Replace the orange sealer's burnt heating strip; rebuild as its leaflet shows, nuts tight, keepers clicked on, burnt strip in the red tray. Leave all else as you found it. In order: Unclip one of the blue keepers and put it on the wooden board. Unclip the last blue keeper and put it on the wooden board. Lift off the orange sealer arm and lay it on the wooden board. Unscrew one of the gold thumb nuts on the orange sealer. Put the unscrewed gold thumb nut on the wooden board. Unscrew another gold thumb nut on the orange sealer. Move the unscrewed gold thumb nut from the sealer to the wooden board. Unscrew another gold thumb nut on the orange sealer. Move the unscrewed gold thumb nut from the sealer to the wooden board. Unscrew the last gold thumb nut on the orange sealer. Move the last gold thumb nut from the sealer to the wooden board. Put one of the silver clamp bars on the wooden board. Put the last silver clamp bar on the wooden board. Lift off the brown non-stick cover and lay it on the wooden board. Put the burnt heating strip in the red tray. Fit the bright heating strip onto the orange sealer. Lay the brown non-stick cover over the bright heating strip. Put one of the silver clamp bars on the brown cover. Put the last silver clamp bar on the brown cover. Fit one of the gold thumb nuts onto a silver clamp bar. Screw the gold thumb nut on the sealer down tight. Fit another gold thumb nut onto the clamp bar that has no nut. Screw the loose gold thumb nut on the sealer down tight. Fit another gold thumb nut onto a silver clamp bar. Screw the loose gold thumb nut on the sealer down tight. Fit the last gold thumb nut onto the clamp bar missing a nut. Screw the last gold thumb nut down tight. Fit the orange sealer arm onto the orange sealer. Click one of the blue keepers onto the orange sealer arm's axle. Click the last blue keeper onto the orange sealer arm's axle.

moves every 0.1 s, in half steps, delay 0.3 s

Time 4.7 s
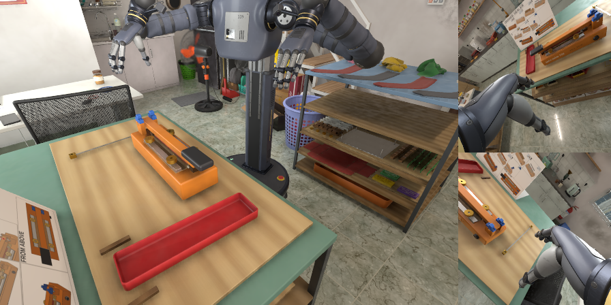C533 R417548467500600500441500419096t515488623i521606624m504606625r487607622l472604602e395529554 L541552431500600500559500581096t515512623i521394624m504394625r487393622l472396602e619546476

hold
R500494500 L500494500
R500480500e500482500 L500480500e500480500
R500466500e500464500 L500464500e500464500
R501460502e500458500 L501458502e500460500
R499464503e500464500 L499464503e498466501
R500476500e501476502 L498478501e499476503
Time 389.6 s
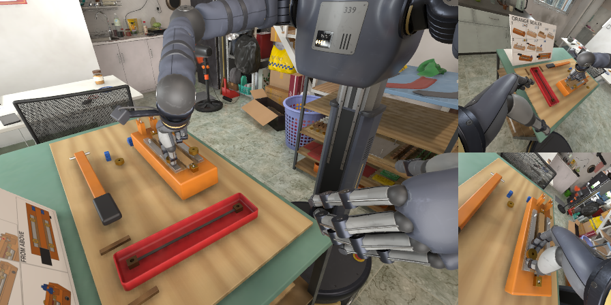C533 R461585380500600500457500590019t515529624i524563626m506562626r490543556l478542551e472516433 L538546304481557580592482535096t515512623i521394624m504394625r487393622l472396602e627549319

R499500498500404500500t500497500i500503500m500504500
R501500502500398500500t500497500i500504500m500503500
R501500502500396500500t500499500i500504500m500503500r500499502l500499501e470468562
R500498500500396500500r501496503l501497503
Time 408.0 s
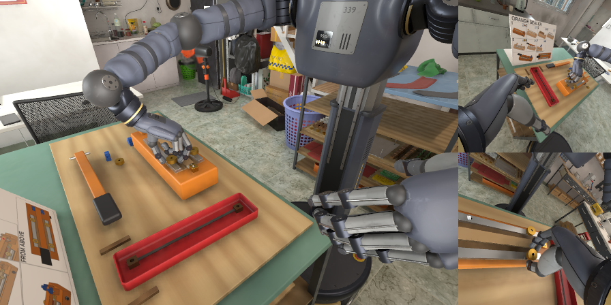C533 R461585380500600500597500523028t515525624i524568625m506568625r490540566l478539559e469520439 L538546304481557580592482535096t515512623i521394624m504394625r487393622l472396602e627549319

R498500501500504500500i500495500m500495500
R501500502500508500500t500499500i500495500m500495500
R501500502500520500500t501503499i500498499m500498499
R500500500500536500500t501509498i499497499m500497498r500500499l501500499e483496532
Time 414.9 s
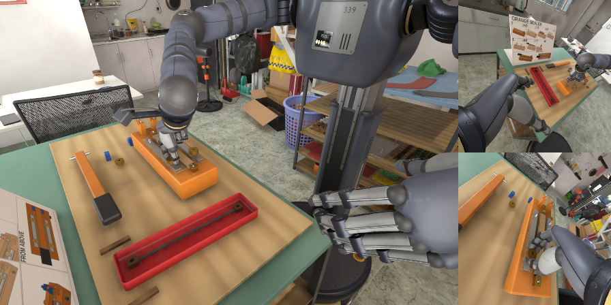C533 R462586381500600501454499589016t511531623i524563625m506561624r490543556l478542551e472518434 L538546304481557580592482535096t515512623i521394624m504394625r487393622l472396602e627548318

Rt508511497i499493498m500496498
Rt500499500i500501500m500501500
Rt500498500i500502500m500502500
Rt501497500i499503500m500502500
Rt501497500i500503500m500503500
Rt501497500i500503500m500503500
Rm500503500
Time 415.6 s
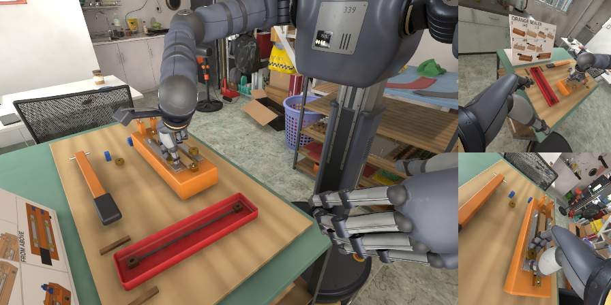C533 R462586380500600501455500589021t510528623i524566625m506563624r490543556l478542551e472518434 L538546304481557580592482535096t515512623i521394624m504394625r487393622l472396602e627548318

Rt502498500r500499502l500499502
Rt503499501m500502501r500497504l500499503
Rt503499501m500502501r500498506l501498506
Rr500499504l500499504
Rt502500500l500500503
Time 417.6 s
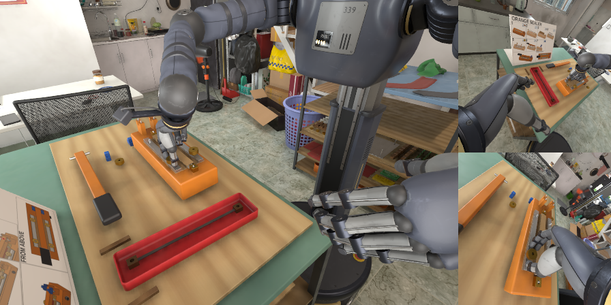C533 R461585380500600500449500586032t514524624i524570625m506570625r490540566l479539560e471516435 L538546304481557580592482535096t515512623i521394624m504394625r487393622l472396602e627548319

R448468526500436500500e468456572
R435492535499420498500e465474594
R431500537499414498500e467486616
R429498536500412500500e476488615
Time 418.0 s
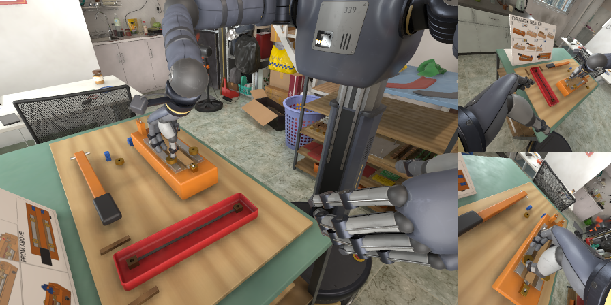C533 R456578382500600500418500558032t514523624i524570625m506570625r490540566l479539560e465505446 L538546304481557580592482535096t515512623i521394624m504394625r487393622l472396602e627548319

R430500535500412500500e485492619
R430500535498414501500e494496615
R431514537498416501500e502504604
R429524536497420499500e505506577
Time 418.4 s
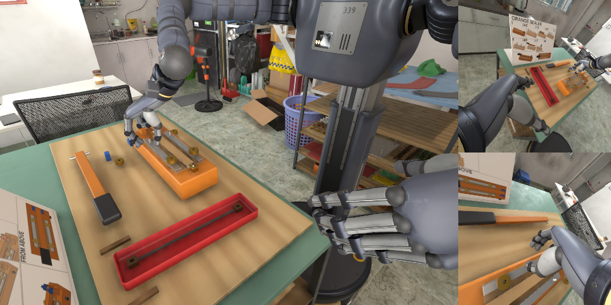C533 R441578391501600501400501495032t514523624i524570625m506570625r490540566l479539560e460502471 L538546304481557580592482535096t515512623i521394624m504394625r487393622l472396602e627548318

R443530529497434499500
R459528520497448499500
R466532516500454500500
R466532516498456501500
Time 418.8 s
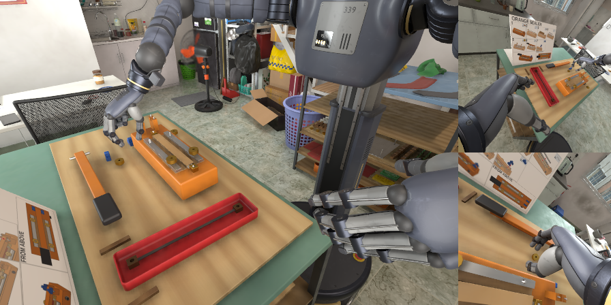C533 R426582399500600501422501438032t514523624i524570625m506570625r490540566l479539560e461504488 L538546304481557580592482535096t515512623i521394624m504394625r487393622l472396602e627549318

R467534515498458501500
R466536516498460501500e503552501
R470534516500464500500e504566500
R480526513501474502500
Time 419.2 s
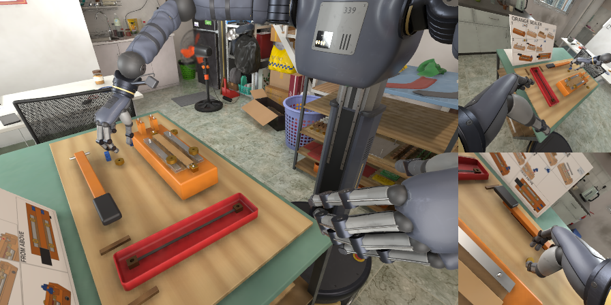C533 R419589402501600500448501414032t514523624i524570625m506570625r490540566l479539560e461508489 L538546304481557580592482535096t515512623i521394624m504394625r487393622l472396602e627549318

R491514505499484503500
R496502500
R501502502500498500500
hold
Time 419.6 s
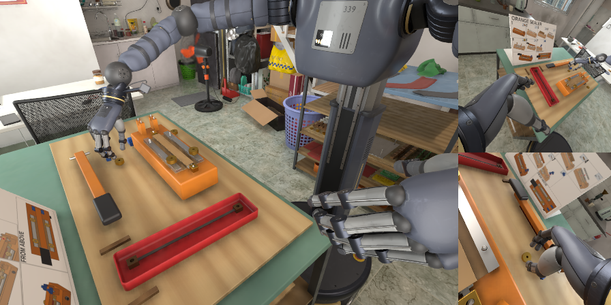C533 R413595405500600500469500405032t514523624i524570625m506570625r490540566l479539560e461518489 L538546304481557580592482535096t515512623i521394624m504394625r487393622l472396602e627548319

R500500500
hold
hold
hold
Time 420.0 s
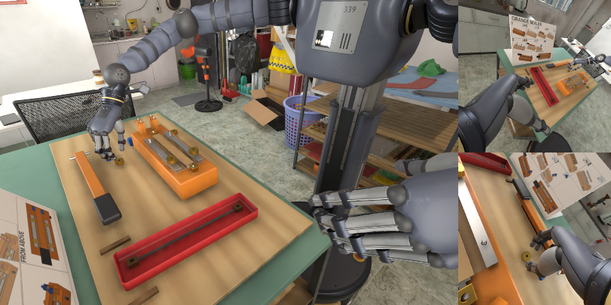C533 R413595405500600500471500404032t514523624i524570625m506570625r490540566l479539560e461519489 L538546304481557580592482535096t515512623i521394624m504394625r487393622l472396602e627548319

R500502500
R500508500
R500518500
R502524499500502500500
R502524499
R501522502
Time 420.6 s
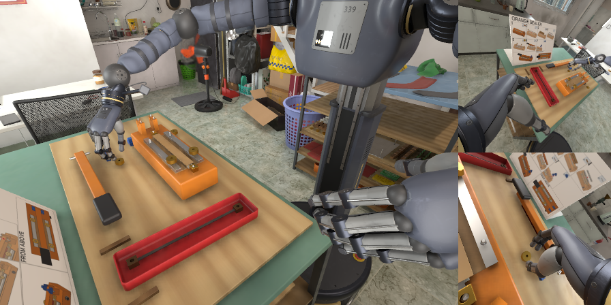C533 R413597405500600500471500404032t514523624i524570625m506570625r490540566l479539560e461520488 L538546304481557580592482535096t515512623i521394624m504394625r487393622l472396602e627548319

R498516501
R500512500
hold
hold
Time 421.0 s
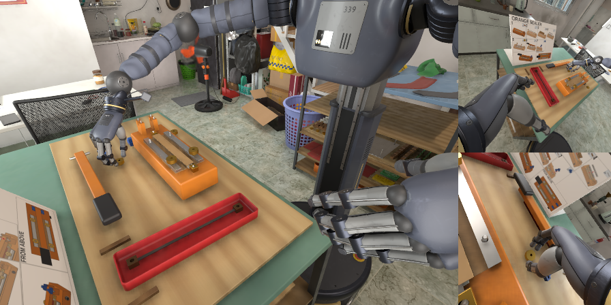C533 R413602405500600500470500405032t514523624i524570625m506570625r490540566l479539560e462523487 L538546304481557580592482535096t515512623i521394624m504394625r487393622l472396602e627548319

hold
Rt501505500i500496500m500495500
hold
Ri500496500m500495500
Rt500503500i500496500m500495500
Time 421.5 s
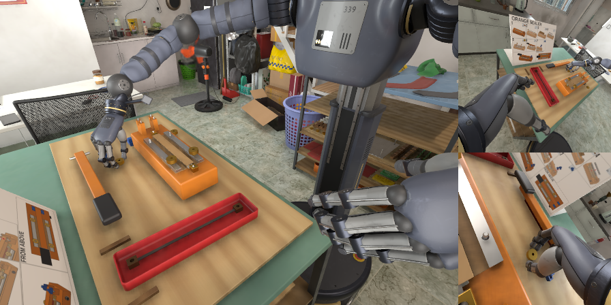C533 R413603405500600500470500404031t515524624i524570625m506570625r490540566l479539560e462523487 L538546304481557580592482535096t515512623i521394624m504394625r487393622l472396602e627548319

Rt500503500i500496500m500495500
Rt500499500i500496500m500500499
Ri500495500m500501499
Rt500504499i500499500m500497499
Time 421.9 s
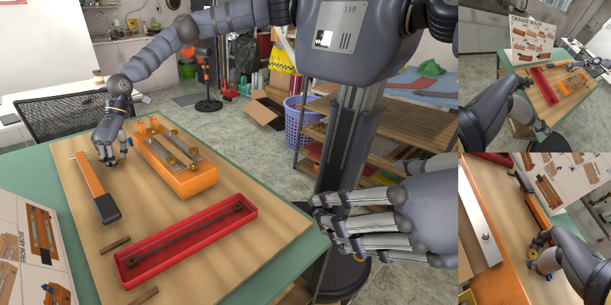C533 R413603405500600500470500405021t515528624i524565625m506564626r490540566l479539560e462523487 L538546304481557580592482535096t515512623i521394624m504394625r487393622l472396602e627548319

Rt501511498i499498499m500494499r500500498l500501498
Rr500500497l501500497
R500498500t501510498i499497499m500494498r500500497l501501497
R500496500t500510498i499496499r500500497l501501497
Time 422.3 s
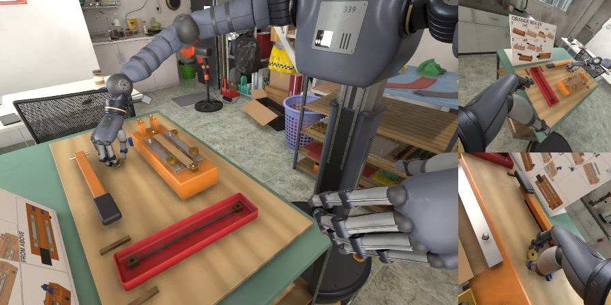C533 R413603405500600500470500405021t515527624i524562626m506563625r490540566l479539560e462523487 L538546304481557580592482535096t515512623i521394624m504394625r487393622l472396602e627548319

R500492500r500500497
R500484500t500510497r500500497l500500498
R500478500t500511497r500500497l500500498
R501474502m500493497l500500498
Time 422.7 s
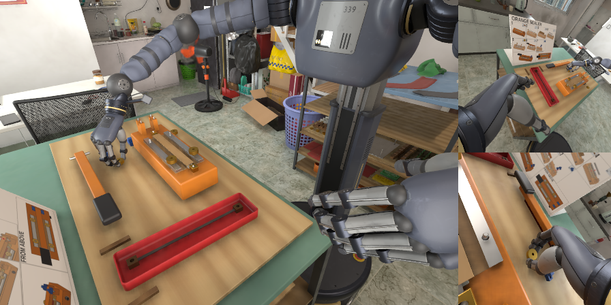C533 R413602405500600500470500405019t516529624i523563625m506563626r490540562l479540556e462523487 L538546304481557580592482535096t515512623i521394624m504394625r487393622l472396602e627548319

R501476502i500495498r500501498l500501498
R500482500t500511497r500501498l500501498
Rt500512497
R500496500i499496499r499501499l500501499
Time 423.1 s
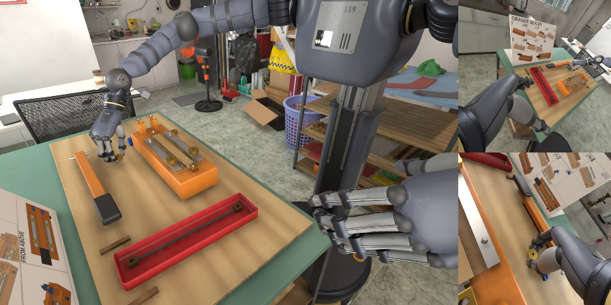C533 R413597405500600500470500405019t516529624i523563625m506563626r490540559l479540553e462520489 L538546304481557580592482535096t515512623i521394624m504394625r487393622l472396602e627548319

R500498500m499492497
Rr499501499
Rt500513496i499495499r500502499
hold
